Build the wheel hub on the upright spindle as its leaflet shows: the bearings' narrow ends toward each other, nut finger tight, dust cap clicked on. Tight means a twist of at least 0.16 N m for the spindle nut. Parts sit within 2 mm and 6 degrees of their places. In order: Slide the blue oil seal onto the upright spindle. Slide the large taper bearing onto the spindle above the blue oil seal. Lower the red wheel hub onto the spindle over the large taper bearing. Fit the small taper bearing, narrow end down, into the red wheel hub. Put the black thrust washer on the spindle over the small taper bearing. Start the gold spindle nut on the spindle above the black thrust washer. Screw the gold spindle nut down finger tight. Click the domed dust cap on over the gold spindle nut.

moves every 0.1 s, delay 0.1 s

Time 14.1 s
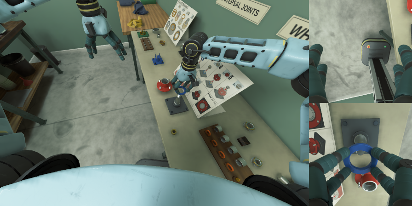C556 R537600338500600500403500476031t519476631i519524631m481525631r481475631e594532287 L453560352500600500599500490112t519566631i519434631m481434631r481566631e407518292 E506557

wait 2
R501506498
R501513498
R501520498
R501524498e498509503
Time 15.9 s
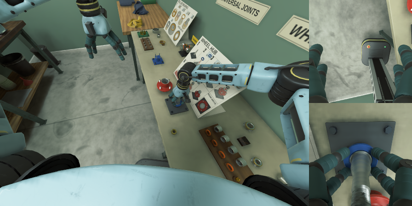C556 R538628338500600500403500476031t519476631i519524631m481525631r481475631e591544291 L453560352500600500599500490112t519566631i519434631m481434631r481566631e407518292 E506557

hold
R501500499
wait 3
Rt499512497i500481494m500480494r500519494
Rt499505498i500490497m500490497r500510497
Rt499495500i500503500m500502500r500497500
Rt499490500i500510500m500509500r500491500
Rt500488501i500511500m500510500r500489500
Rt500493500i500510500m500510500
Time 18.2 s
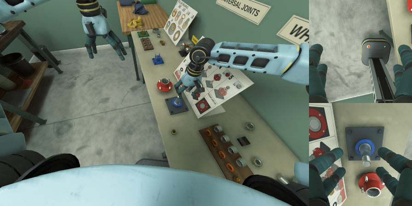C556 R544600331500600501403500476052t518466631i519534631m481534631r481466631e602532282 L453560352500600500599500490112t519566631i519434631m481434631r481566631e407518292 E506557

R559502434e553508434
R560504435
R561504438
R565503443
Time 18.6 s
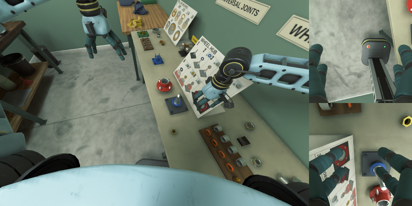C556 R562599312500600502403500476052t518466631i519534631m481534631r481466631e620533261 L453560352500600500599500490112t519566631i519434631m481434631r481566631e407518292 E505557

R571502453
R578501469
R582501484
R585501498
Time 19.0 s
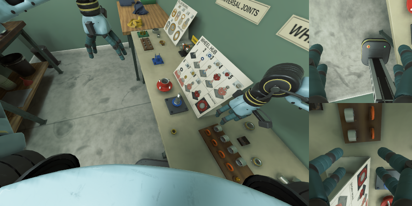C556 R584599296499600502403499476052t518466631i519534631m481534631r481466631e629545233 L453559352500600500599500490112t519566631i519434631m481434631r481566631e407518293 E506557

R586502506
R587503512
R584509513
R578524513
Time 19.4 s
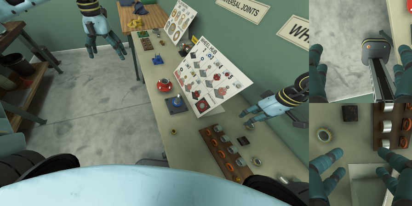C556 R611600297499600500403499476052t518466631i519534631m481534631r481466631e629550222 L453560353500600500599500490112t519566631i519434631m481434631r481566631e407518293 E506557

R567541511
R549558508500500498500
R532565504
R516559501
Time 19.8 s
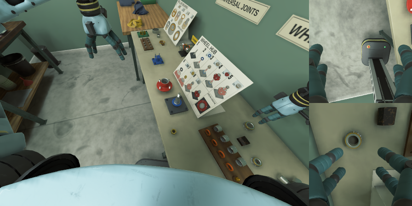C556 R634611301498600500403498476052t518466631i519534631m481534631r481466631e629549225 L453560353500600500599500490112t519566631i519434631m481434631r481566631e407518293 E506557

R507545499
R502526498
hold
hold
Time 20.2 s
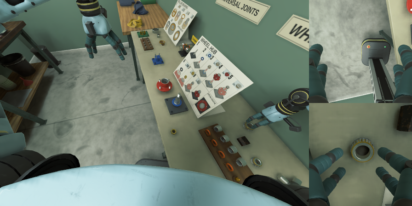C556 R638627302499600499403499476052t518466631i519534631m481534631r481466631e629549229 L453560352500600500599500490112t519566631i519434631m481434631r481566631e407518292 E506557

R499501499
hold
hold
R497504499
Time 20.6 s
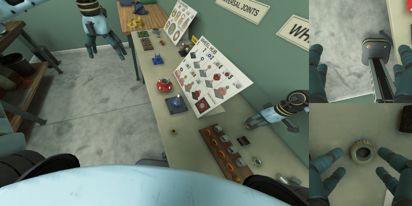C556 R638628302500600500403500476052t518466631i519534631m481534631r481466631e629549229 L453560352500600500599500490112t519566631i519434631m481434631r481566631e407518293 E506557

R495510498
R495514498
R496516498
R498516498
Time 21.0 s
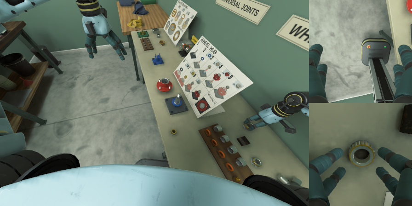C556 R637631302500600500403500476052t518466631i519534631m481534631r481466631e629549230 L453560352500600500599500490112t519566631i519434631m481434631r481566631e407518293 E506557

R499515498
R499510499
hold
hold
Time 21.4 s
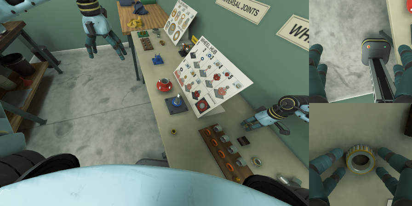C556 R637636301500600500403500476052t518466631i519534631m481534631r481466631e629550231 L453560352500600500599500490112t519566631i519434631m481434631r481566631e407518293 E506557

R499500499t500503500i500497500m500496500r500504500
Rt500512500i500488500m500488500r500512500
Rm500488500r500512500
Ri500492500m500492500r500507500
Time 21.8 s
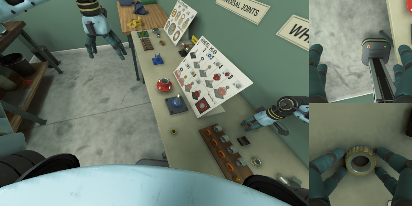C556 R637636301500600500403500476045t518470631i519531631m481531631r481470631e629550232 L453560352500600500599500490112t519566631i519434631m481434631r481566631e407518293 E506557

Rt500502499i500496499m500495499r500504499
Rt500507497i500488496m500488496r500511496
Rt500512496i500481493m500480493r500519493
Rt500508498i500487496m500487496r500513496
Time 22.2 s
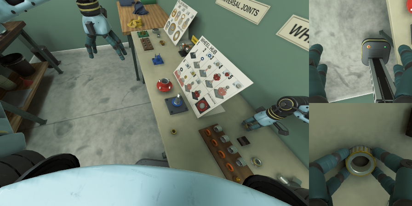C556 R637636301500600500403500476033t519475630i519525631m481525631r481476631e629550232 L453560352500600500599500490112t519566631i519434631m481434631r481566631e407518293 E506557

Rt500506499i500489497m500489497r500511497
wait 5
R498498500
hold
hold
hold
hold
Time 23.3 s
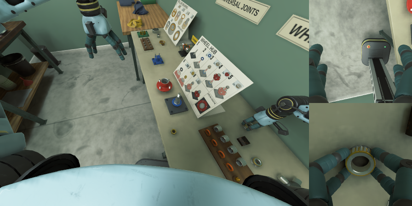C556 R636636302500600500403500476032t519476630i519524630m481524630r481476631e629550232 L453560352500600500599500490112t519566631i519434631m481434631r481566631e407518293 E506557

R499487498
R499473498
R498452499
R496436499500499500500t500507498i500488497m500488496r500512496
R488426497500498500500t500508498i500486496m500486496r500514496
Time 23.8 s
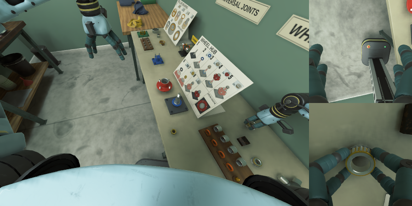C556 R636630301500600500403500476032t519476630i519524630m481524630r481476631e629549229 L453560352500600500599500490112t519566631i519434631m481434631r481566631e407518292 E506557

R477425494500497500500t500510497i500484495m500484495r500516495
R458436490500497500500m500483495r500518494
R441451487499497500500i500484495
R428470485499497500500
